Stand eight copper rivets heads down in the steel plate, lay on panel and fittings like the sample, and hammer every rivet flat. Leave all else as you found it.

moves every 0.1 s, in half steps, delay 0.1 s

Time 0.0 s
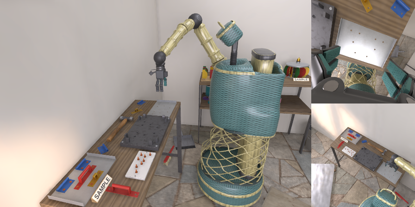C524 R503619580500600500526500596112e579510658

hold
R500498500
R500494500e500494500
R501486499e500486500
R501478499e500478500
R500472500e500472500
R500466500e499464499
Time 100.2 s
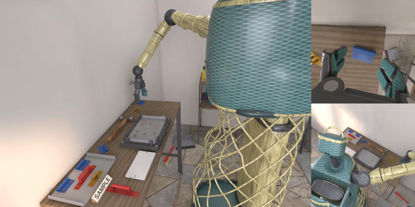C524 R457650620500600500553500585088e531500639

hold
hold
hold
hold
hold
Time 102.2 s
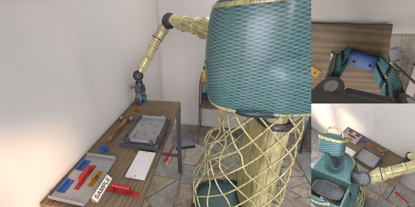C524 R457659620500600500554500584071e526505638

R501428469500498500500e521456503
R502426440501496499500e514450496
R502446416501492499500e487454481
R502470401501490499500e467464471
R505490392499490499500e451476462
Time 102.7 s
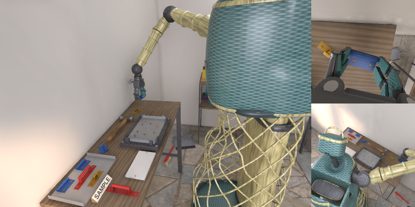C524 R457643607500600500550500587071e529494637

R505496389499492499500e444482458
R505500389500492500500e442482454
R506500391499490501500e442486451
R505498392497490500500e445490451
R503496394499492499500e443490447
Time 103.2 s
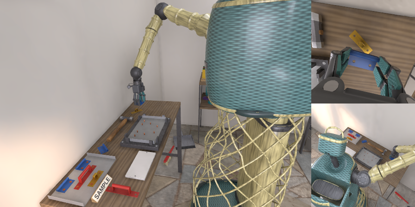C524 R458643578500600500543500590071e514488625

R505500392500492500500e440494441
R505500392500490500500e441496440
R505498392499490499500e442498436
R505498392497492500500e447500437
R502498398499492501500e451502438
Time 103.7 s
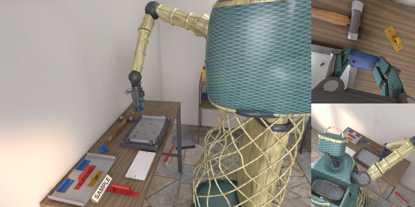C524 R460643549501600500535500594071e498486608

R504500408500492500500e454504440
R505504419500492500500e460508446
R503508430497494500500
R504516447497496500500
R502518464
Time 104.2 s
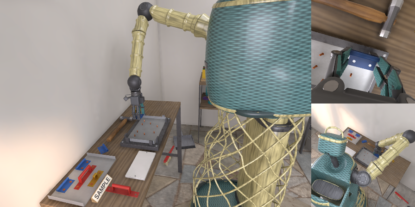C524 R460644526501600500529500596071e486488592

R500512482500498500500
R500504494
hold
hold
hold
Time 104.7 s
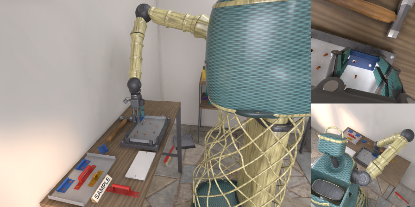C524 R461646523500600500528500596071e483490588

R508502497
R517506493
R521510494
R518514495
R511512496
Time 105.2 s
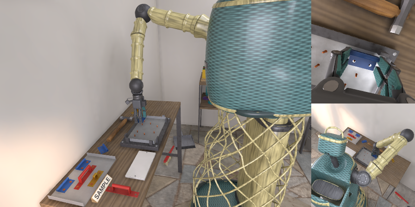C524 R464648522500600500528500596071e482490587

R504510498
R500510500
R500512500
R500514500
R500514500
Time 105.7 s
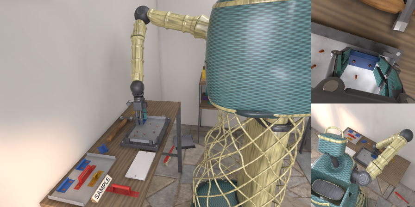C524 R465651522501600500528500596071e481493586

R500510500
R501508499e499512504
hold
hold
hold
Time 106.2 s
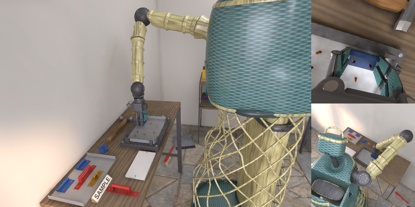C524 R465653522500600500528500596071e480495587

R500500500500500500500
hold
hold
hold
R501500499500500500517
R501502499
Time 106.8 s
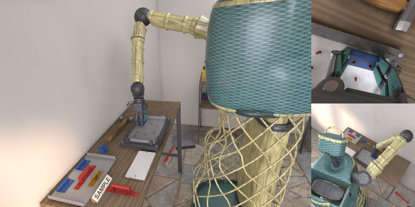C524 R465653522500600500528500596071e480495587

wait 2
R500500500
hold
R500490500
R498466496
R489444488500496500500
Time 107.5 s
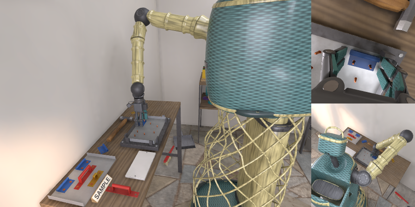C524 R465653522500600499528500596088e480495587

R471436469501488501500e506452484
R453444450502478504500e495466469
R438466434500472506500e481484452
R427484425499468504500e472500441
R427494422499466504500e469514441
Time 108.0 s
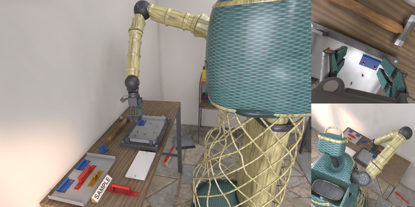C524 R456639513497600500514500599088e480486581

R427498422500466506500e470522444
R429500424499468507500e473524449
R427502425498468506500e474528451
R427502425498468506500e476530452
R426500424499468507500e477532450
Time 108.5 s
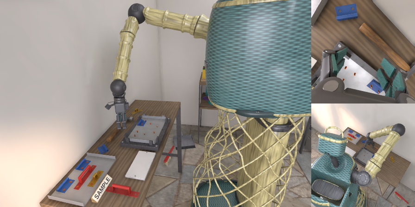C524 R436639492494600498483501599088e472491566

R429500424499466507500e479536452
R430504425499468507500e480538453
R438518434499472507500e480548456
R447530445498476506500
R464544463499484504500
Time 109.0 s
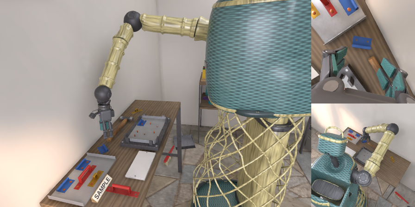C524 R418640472490599495455500589088e467502553

R477548477499490504500
R488546487497494503500
R493532493499496501500
R499518499
hold
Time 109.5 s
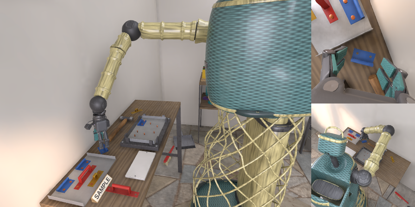C524 R411651466489599493446500584088e464513546

hold
hold
hold
hold
R499500501
hold
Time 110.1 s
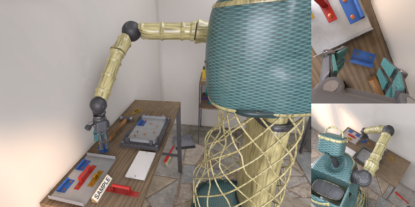C524 R411652466489599493446500584088e464513545

R501500501
hold
hold
R500516503e499516501
R502530504500498500500e499524501
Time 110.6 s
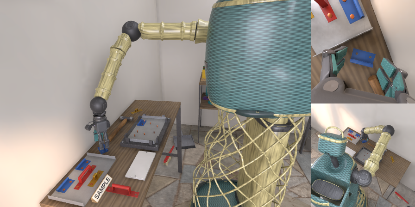C524 R411652466489599493446500584088e464513546

R504536504e499524499
R501528501e498520496
R500514500e498512496
Re500504500
hold
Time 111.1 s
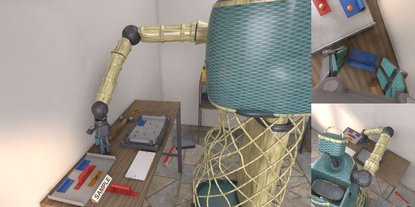C524 R412659467489599493446500584088e463519545

hold
R500500500500500500460
R500500500500500500460
R500500500500500500460
R500500500500500500460
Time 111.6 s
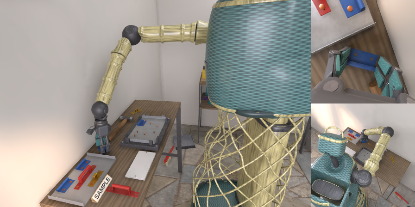C524 R412659467489599493446500584071e463519545

R501496499500500500490
R503472500500498500490
R506444502500494500490
R528426511500480500500e512440540
R551428521500460500500e516446557
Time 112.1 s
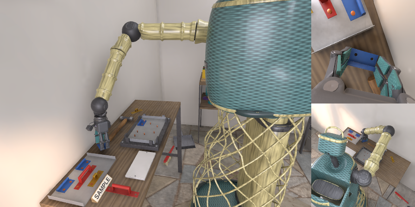C524 R413651467489599492442500582071e464514547

R563450526500438500500e520462568
R565472526499424499500e518484567
R562490523500418497500e517500563
R558496522501418499500e515510556
R560500523501416499500e515514553
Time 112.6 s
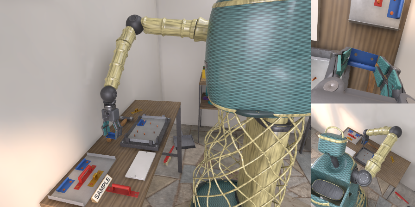C524 R429642474495599487405500532071e468505562

R557498523499416499500
R557500523499416499500
R557500523501418499500e512508535
R560500523501416499500e512510535
R557500523499418499500e510508528
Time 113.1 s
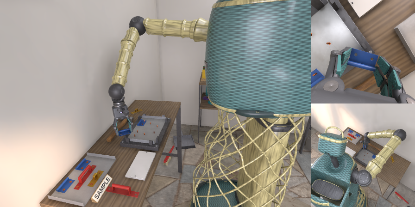C524 R444642480505599488410499457071e472508574

R552500522499422499500e508502521
R551500521501428499500e507502517
R545502518501438499500
R542506516500446500500
R535512515500460500500
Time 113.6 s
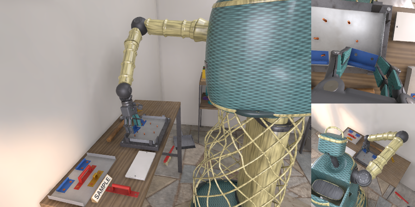C524 R458642486512599493455500410071e474509580

R531514514500472500500e502508504
R517510507501486499500
hold
R500498497500500500500
hold
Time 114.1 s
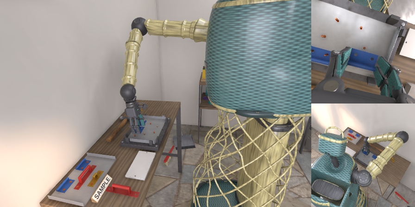C524 R463645489514599496472500404071e474509580

R499500501
R485508505
R471514509
R465516509
R465514509e499516501
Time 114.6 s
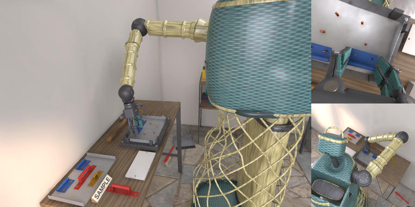C524 R459647490514599496472500404071e474511580

R479512506e499516501
R493510502
R500512500
R501512499
R501514499
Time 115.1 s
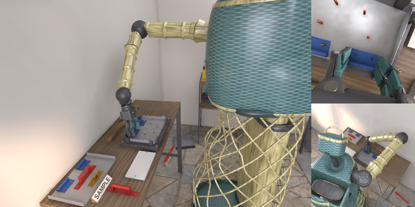C524 R455650491514599496472500404071e474514580

R500514500
R500512500
R501508499
hold
hold
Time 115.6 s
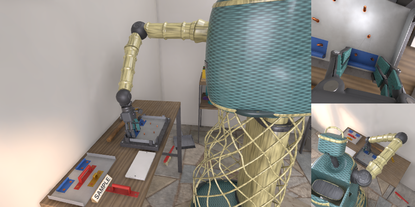C524 R455652491513599496472500404071e473515579

hold
R500500500500500500500
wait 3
R500500500500500500525
R501502499
R503504500
hold
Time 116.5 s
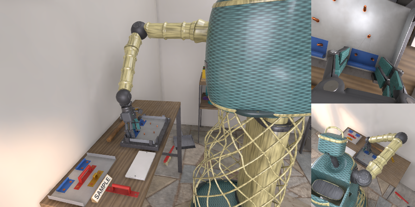C524 R455653491513599496472500404088e473515579

R501502499
hold
hold
R500480497
R500454494500502500500
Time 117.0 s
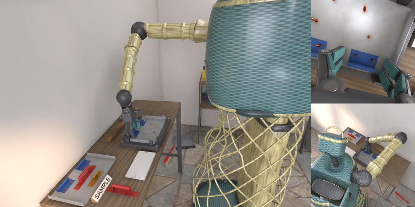C524 R455653491513599496472500404096e473516579

R498438472500512500500e503464497
R497438444501524501500e493466472
R496456417503534503500e481474446
R492476400504542501500e473486422
R493492393504546501500e470498410
